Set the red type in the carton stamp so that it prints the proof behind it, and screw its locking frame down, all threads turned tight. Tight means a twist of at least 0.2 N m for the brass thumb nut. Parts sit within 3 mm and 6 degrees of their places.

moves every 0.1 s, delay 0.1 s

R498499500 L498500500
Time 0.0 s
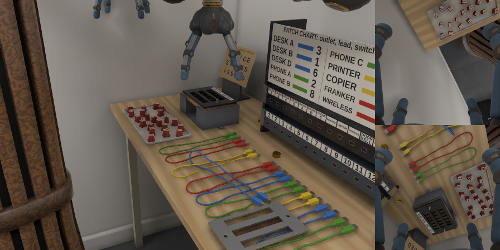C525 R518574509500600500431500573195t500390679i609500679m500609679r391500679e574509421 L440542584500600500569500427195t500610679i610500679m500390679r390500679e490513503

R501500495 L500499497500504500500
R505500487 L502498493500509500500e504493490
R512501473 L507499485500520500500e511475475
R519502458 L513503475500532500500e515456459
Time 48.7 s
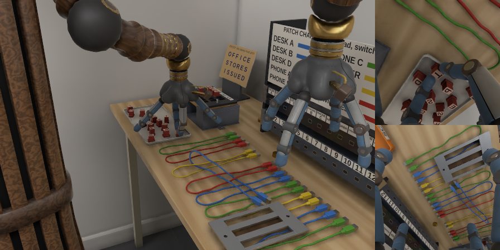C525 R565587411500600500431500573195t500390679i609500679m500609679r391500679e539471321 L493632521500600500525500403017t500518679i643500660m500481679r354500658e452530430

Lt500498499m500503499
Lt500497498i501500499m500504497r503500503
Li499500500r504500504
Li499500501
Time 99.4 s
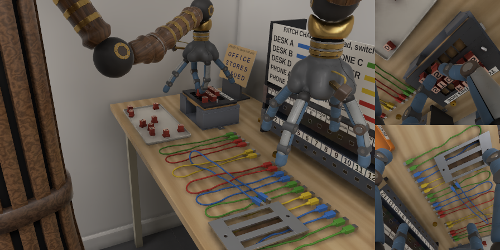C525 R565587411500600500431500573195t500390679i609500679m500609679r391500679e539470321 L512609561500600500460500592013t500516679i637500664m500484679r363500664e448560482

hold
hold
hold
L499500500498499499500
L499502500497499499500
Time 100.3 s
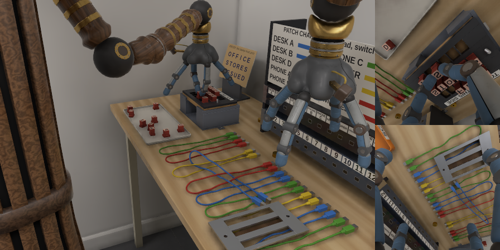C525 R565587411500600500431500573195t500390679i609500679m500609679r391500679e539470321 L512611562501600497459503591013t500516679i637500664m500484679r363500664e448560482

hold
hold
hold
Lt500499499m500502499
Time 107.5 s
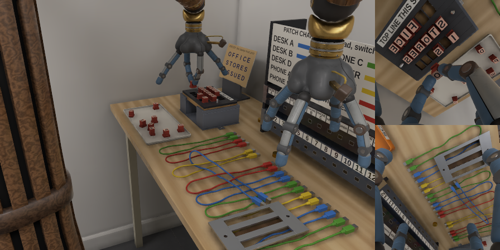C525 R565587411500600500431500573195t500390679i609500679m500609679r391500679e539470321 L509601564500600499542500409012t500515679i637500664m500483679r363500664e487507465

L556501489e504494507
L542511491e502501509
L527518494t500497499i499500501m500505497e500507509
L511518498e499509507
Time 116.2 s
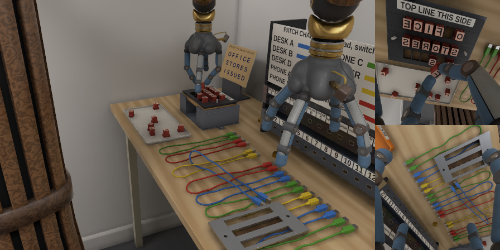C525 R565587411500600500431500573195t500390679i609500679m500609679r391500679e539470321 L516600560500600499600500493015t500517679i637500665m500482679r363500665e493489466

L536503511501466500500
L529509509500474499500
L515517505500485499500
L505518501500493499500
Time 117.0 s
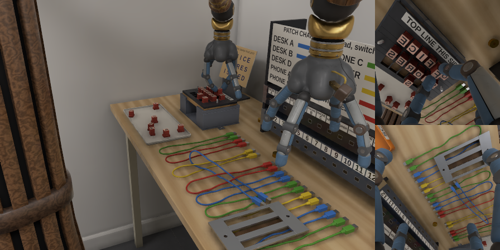C525 R565587411500600500431500573195t500390679i609500679m500609679r391500679e539470321 L530608564500600500591500540015t500517679i637500665m500482679r363500665e495491478

L499501499500500500500
L499503499500500501500
L499505499
L498506500
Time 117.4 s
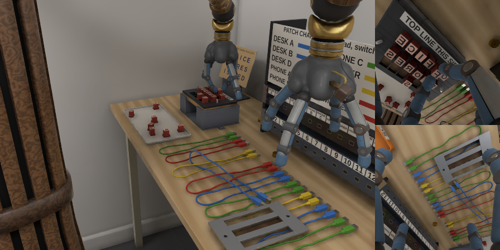C525 R565587411500600500431500573195t500390679i609500679m500609679r391500679e539470321 L531609564499600500591501540015t500517679i637500665m500482679r363500665e495492478

L498505500
hold
L499500500
hold
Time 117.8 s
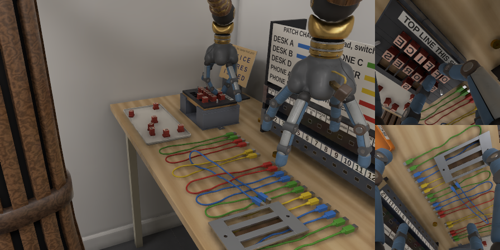C525 R565587411500600500431500573195t500390679i609500679m500609679r391500679e539470321 L531611564499600500591501540015t500517679i637500665m500482679r363500665e495493479

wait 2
Lm500501499
Lt500499500m500501500
L499500500t500501500m500499500
Lt500502500m500498500
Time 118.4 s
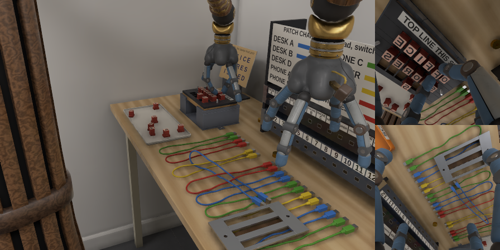C525 R565587411500600500431500573195t500390679i609500679m500609679r391500679e539470321 L531611564499600500591501540016t500517679i637500665m500482679r363500665e495493479

Lt500503500m500498500
Li501500499r499500499
Lt500502500i505500496r495500496
hold
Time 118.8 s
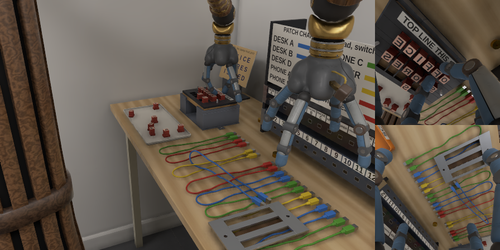C525 R565587411500600500431500573195t500390679i609500679m500609679r391500679e539470321 L531612564499600500591501540020t500520679i637500665m500480679r363500665e495493479

Li504500497r496500497
L499498500
L499495500
L499488500500500499500i501500499r498500499e502491499
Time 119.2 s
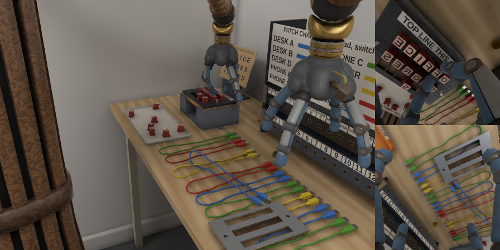C525 R565587411500600500431500573195t500390679i609500679m500609679r391500679e539470321 L531611564499600500591501540021t500521679i642500661m500480679r358500661e495493479

L491482497501505498500i502500498r497500498e502486492
L478479491501513499500i503500497r497500498
L467482485500522500500e493502471
L461490483500532501500i502500498r499500499e485525464
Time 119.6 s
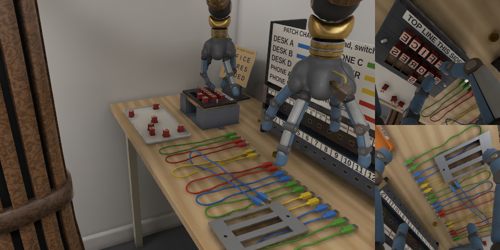C525 R565587411500600500431500573195t500390679i609500679m500609679r391500679e539470321 L527605562501600500595499532022t500521679i644500659m500479679r355500659e495488474

L459497483500538501500e483530467
L460501483500540500500
L461503484500540500500
L460506484500541501500
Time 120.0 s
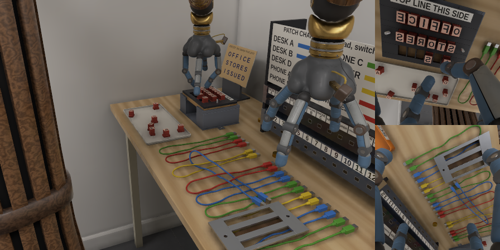C525 R565587411500600500431500573195t500390679i609500679m500609679r391500679e539470321 L508602554501600501596499471022t500521679i646500658m500479679r354500658e486499455

L460507483500542501500
L460508483500542501500
L459510483499543501500
L459513482499545501500
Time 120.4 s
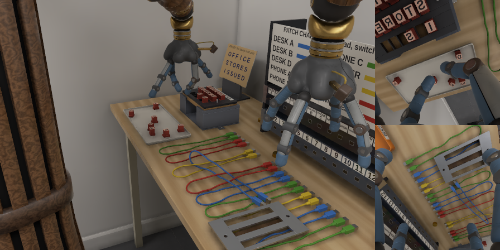C525 R565587411500600500431500573195t500390679i609500679m500609679r391500679e539470321 L494605547501600501566500425022t500521679i646500657m500479679r354500658e478509447

L458517482500546500500
L458520482500547500500
L461524484499545501500
L468527487499538501500
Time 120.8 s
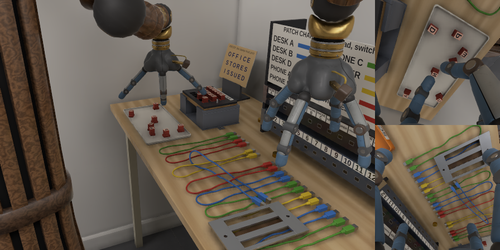C525 R565587411500600500431500573195t500390679i609500679m500609679r391500679e539471321 L476612539501600501502501400022t500521679i646500657m500479679r354500658e461527437

L479528492499527500500e471523495
L489525496500516500500e491506498
L496518498e506494500
L499510499500501500500e509492501
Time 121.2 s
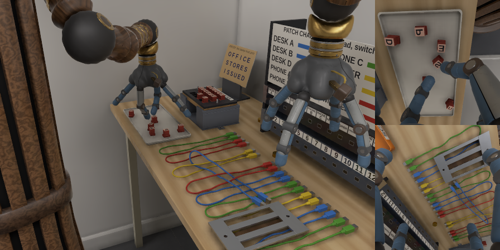C525 R565587411500600500431500573195t500390679i609500679m500609679r391500679e539471321 L466625535501600501458501409022t500521679i646500657m500479679r354500658e449537434

hold
hold
L498499500
hold
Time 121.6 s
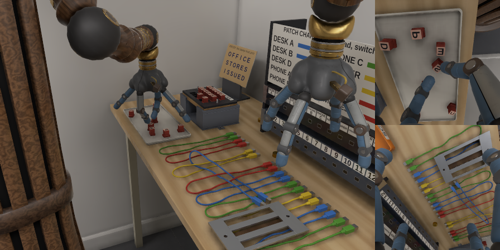C525 R565587411500600500431500573195t500390679i609500679m500609679r391500679e539471321 L466627535500600500458501409022t500521679i646500657m500479679r354500658e450536434

hold
hold
L499506500499500500500
L499512500
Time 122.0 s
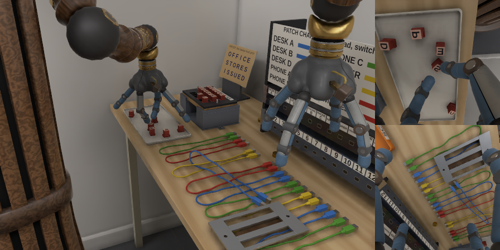C525 R565587411500600500431500573195t500390679i609500679m500609679r391500679e539471321 L466628535500600500458500409022t500521679i646500657m500479679r354500658e450536435

L499512500
L499508500t500497500m500503500
L498504500t500495500m500505500
Lt500495500m500506500
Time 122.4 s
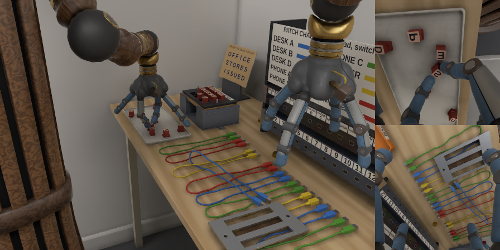C525 R565587411500600500431500573195t500390679i609500679m500609679r391500679e539471321 L466632535500600500458500409019t500519679i646500657m500481679r354500658e450537435

Lt500495500m500506500
Lt500498498i499500501m500504497r501500501
Li496500504r503500503
Li495500505r504500503
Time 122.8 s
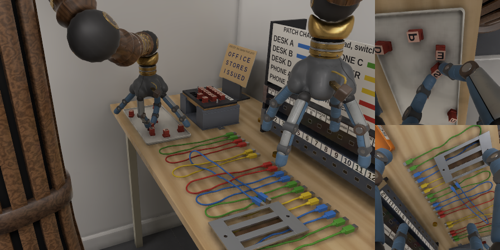C525 R565587411500600500431500573195t500390679i609500679m500609679r391500679e539470321 L466632535500600500458500409015t500517679i645500658m500483680r355500658e450537435

Li493500505m500503498r503500503
L499498500t500498499i498500502m500503499r502500502
L499490500i498500501r504500503
L501480501i497500502r502500501
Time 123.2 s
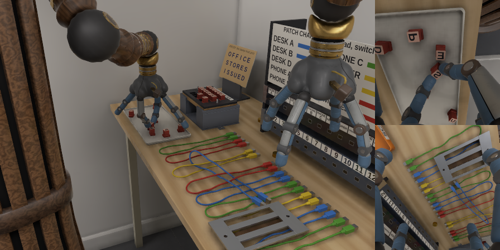C525 R565587411500600500431500573195t500390679i609500679m500609679r391500679e539471321 L466631535500600500458500409015t500517679i641500662m500483679r358500661e450537435

L510466505500504500500i499500500
L523457511500510501500
L537458518500516501500
L547465523499521500500
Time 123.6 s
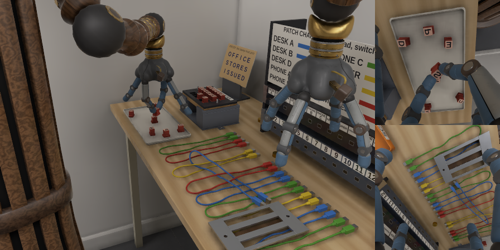C525 R565587411500600500431500573195t500390679i609500679m500609679r391500679e539471321 L474616538500600500449500414015t500517679i634500668m500483679r365500667e453535436

L553472526499523500500
L555477527500523499500
L555482526500523499500e524498535
L553488525500523499500e524496535
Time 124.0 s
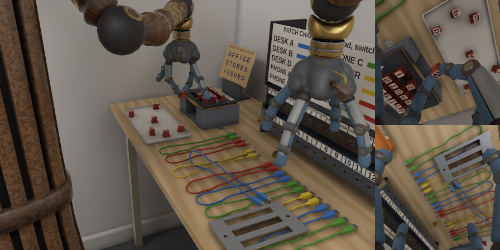C525 R565587411500600500431500573195t500390679i609500679m500609679r391500679e539470321 L500603550499600499420498440015t500517679i634500667m500483679r365500667e464536454

L542501520500520498500e516499529
L527512513501515498500
L513515506501509498500
L503514502
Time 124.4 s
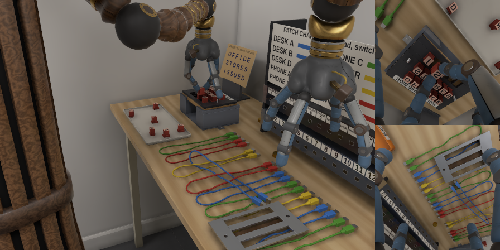C525 R565587411500600500431500573195t500390679i609500679m500609679r391500679e539470321 L514606557499600499409498459015t500517679i634500667m500483679r365500667e469536463

L499508500
hold
hold
hold
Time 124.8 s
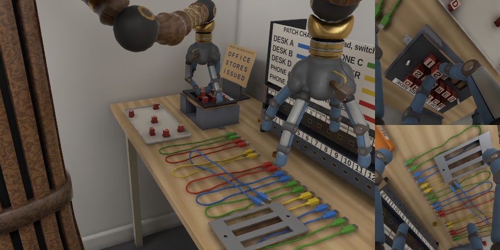C525 R565587411500600500431500573195t500390679i609500679m500609679r391500679e539470321 L514609557500600500408500460015t500517679i634500667m500483679r365500667e468538464

L498501500
L498503500500500499500
L498505499
L498506499
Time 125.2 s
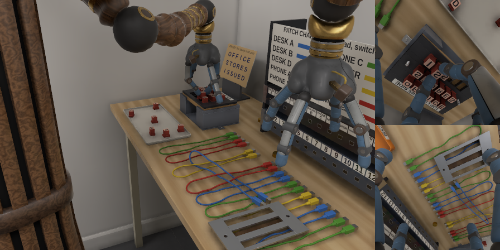C525 R565587411500600500431500573195t500390679i609500679m500609679r391500679e539470321 L514610557501600500408500460015t500517679i634500667m500483679r365500667e467538464

L499505500
L499503500
hold
hold
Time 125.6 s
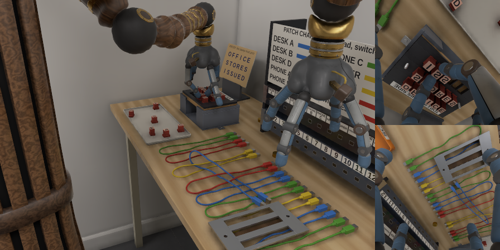C525 R565587411500600500431500573195t500390679i609500679m500609679r391500679e539470321 L514612557501600500408501460015t500517679i634500667m500483679r365500667e467539464

hold
Lt500499500i503500497m500502499r497500498
Lt500501500i501500500m500501500r499500500
L498499500m500499500
Lt500501500m500498500
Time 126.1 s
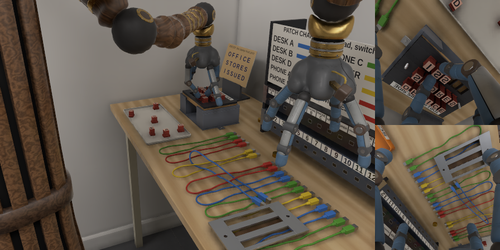C525 R565587411500600500431500573195t500390679i609500679m500609679r391500679e539470321 L514612557501600500408501460016t500519679i634500668m500483679r365500667e467539464

Lt500502500i499500500m500497500r502500502
Li497500502r503500503
Lm500497500r502500502
Lr499500499
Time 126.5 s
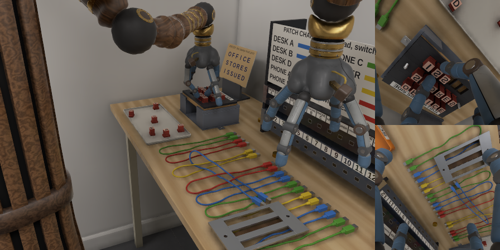C525 R565587411500600500431500573195t500390679i609500679m500609679r391500679e539470321 L514612557501600500408501460020t500521679i632500668m500481679r367500668e467539464

Li499500501
Lm500497501
L498495500500499500500
L497487500i501500500
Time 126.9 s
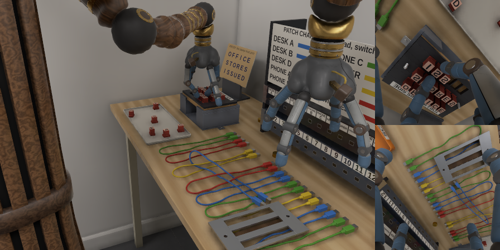C525 R565587411500600500431500573195t500390679i609500679m500609679r391500679e539470321 L513611557501600500409500459022t500521679i631500670m500479679r365500667e467539463

L485484501500495500500i507500495r498500499
L464489505500489500500i510500492m500501500r493500495e498499492
L447497507500483500500i510500492m500501500r492500493e495501491
L439503508500477500500i508500493r493500494e494502492
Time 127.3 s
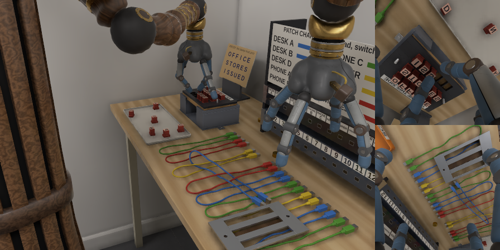C525 R565587411500600500431500573195t500390679i609500679m500609679r391500679e539470321 L500607558501600500416501446022t500521679i639500664m500479679r360500663e465539460

L438508509500474501500i505500496
L438511509499474501500i505500496
L439513508499474501500r496500496
L439515508500474501500
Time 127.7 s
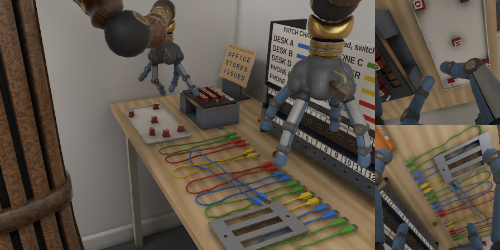C525 R565587411500600500431500573195t500390679i609500679m500609679r391500679e539470321 L477610561501600500439501420022t500521679i643500660m500479679r357500660e464540459

L441517508500474501500i503500497r496500497e504499507
L443518508500474501500
L451520507500477501500i503500497r497500497
L462522505500482501500i504500496
